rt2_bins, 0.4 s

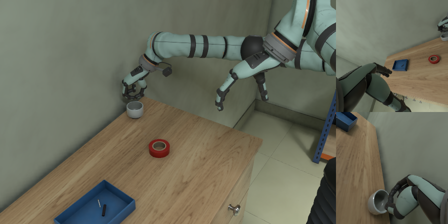R 639 -484 65, 0 0 -100, 100 0 0, 0, tips 15 33 90, 16 43 91, 6 37 55. L 460 -83 301, 0 0 -100, -100 0 0, 81, tips 13 10 103, 18 -89 104, 3 -90 105. Camera 744 477 719, -18 -79 -59, -98 22 0

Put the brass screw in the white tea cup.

0 129 128 121 128 128 128 253 128 128 128 128 128 128 128 128 128 128 128 128 128 128 128 0 128 128 128 128 128 128 128 128 128
